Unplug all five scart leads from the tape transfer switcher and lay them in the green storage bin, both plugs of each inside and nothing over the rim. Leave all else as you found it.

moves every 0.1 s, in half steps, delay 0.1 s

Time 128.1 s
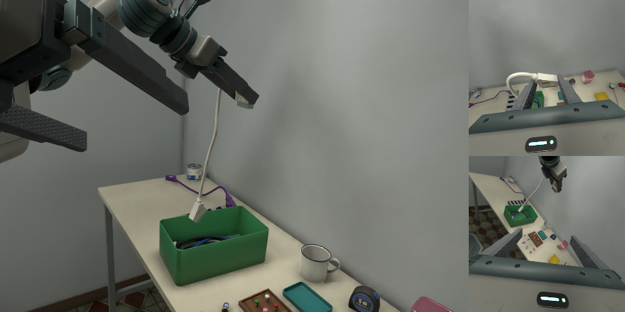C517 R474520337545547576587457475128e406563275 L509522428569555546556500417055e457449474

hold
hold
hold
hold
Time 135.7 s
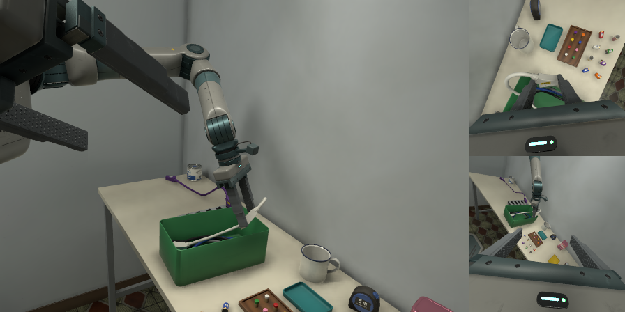C517 R475521337545547576587457475128e406563275 L517615457533594491453508412055e463511531

L428572558513538516500
L419578548510536517500
L417588532508536518500
L420590507501532520500
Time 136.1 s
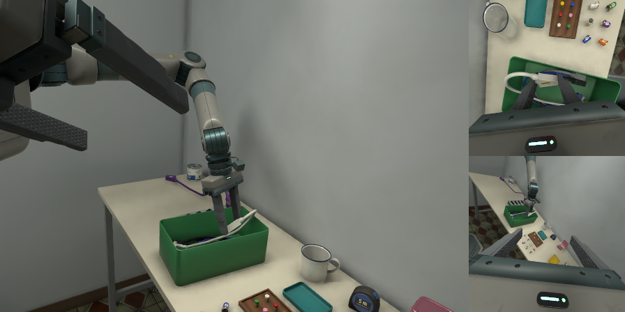C517 R474520337545547576587457475128e405563275 L504629466521597491433507426055e460517537

L426592490496530520500
L438578482495522517500
L453558484495516513500
L469532490497510507500
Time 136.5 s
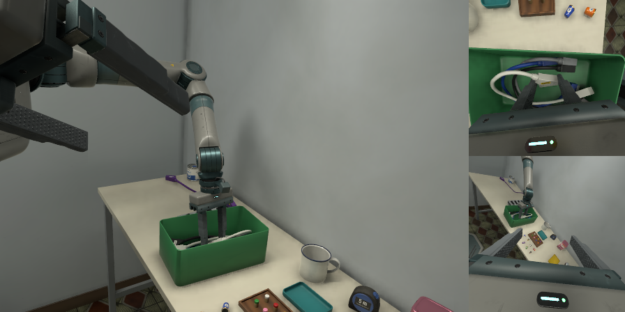C517 R475520337545547576587458475128e405563275 L494644464509599487422498437055e462524534

hold
hold
hold
hold
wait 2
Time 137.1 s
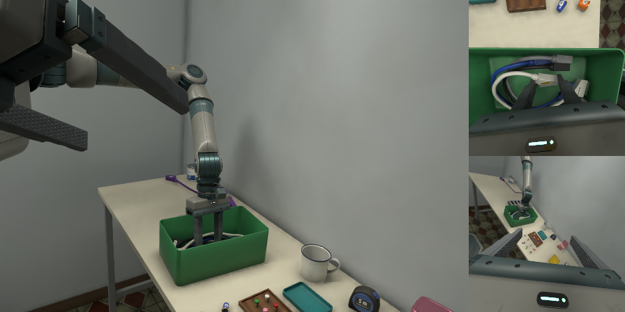C517 R474520337545547576587457475128e405563275 L492646463507599486421497439055e462525534

L498498499
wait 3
L497498501500498500520
hold
hold
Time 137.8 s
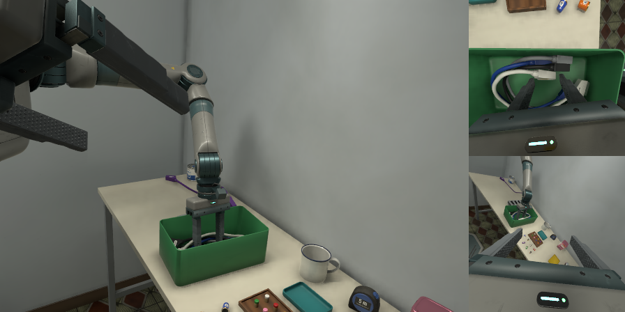C517 R474520337545547576587457475128e405563275 L492646463507599486421497438075e462525534

L498498499
L500494500
L503474508
L509450516
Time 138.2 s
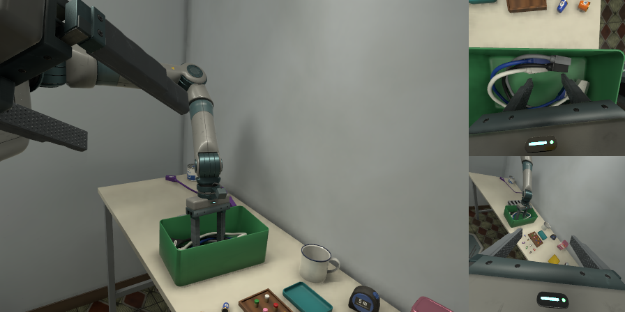C517 R475520337545547576587457475128e405563275 L492645463507599486421497438075e462524534

L512418529
L517396539
L520384549499488491500
L519388557498474484500
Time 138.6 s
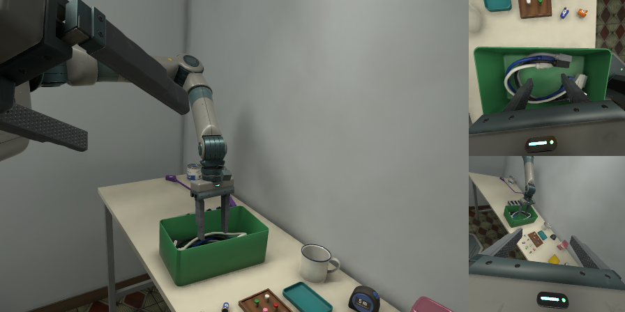C517 R474520337545547576587457475128e405563275 L495631468507599486422497438075e458518539

L514410563498466478500e431468572
L508434568498464478500e427494570
Re505500504 L504460566498464478500e430516563
L502478561496462477500
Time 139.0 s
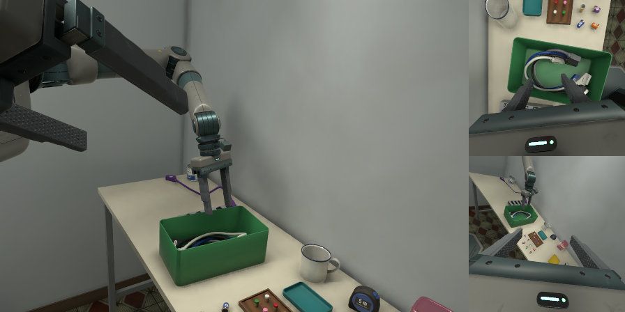C517 R474520337545547576587457475128e405563275 L497615481525596488438506422075e442513556

L499490562497462475500
L496494565498460473500
L494494571498460473500
L492494574497462475500
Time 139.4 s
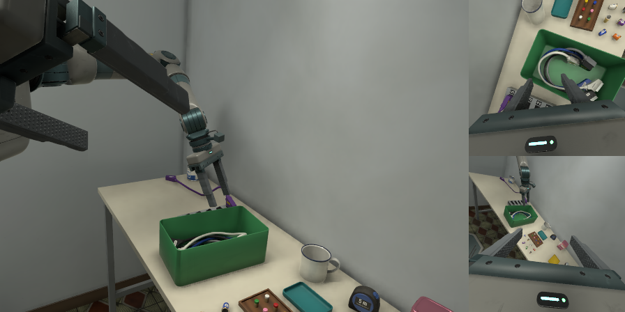C517 R475520337545547576587457476128e405563275 L497614492541591494460512409075e431517564

L492494574497462475500
L492494576499462476500
L492496576499462476500
L492494576497462475500
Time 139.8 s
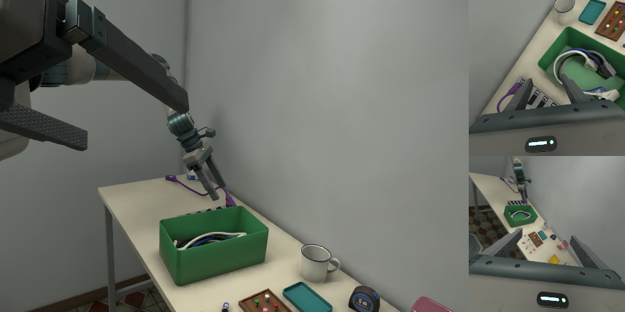C517 R474520337545547576587457475128e405563275 L496613506554584504484515402075e421520570

L492494576498462473500
L490494575498460473500
L490494575499460476500
L491496572499462476500
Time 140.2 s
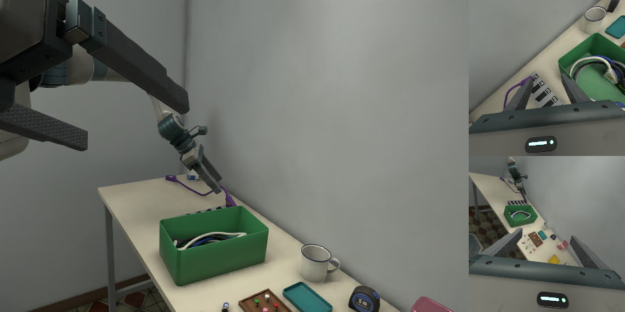C517 R474520337545547576587457476128e405563275 L495613519564575516510513401075e413522573

L493498568499462476500
L494506560498462473500
L498528559497462475500e531516486
L503556559498464478500
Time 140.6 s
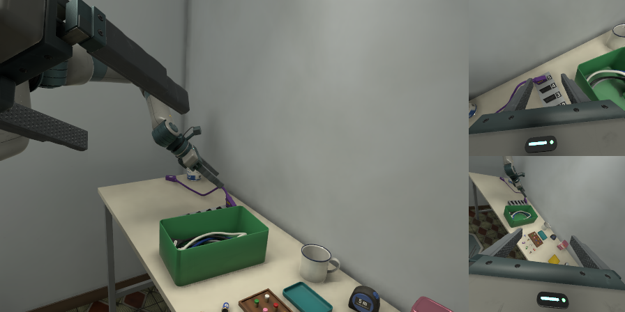C517 R474520337545547576587457475128e405563275 L494614531569565531534508406075e413524573

L512586552500466478500
L517606539499468480500
L523604528498474482500
L527588525499480487500
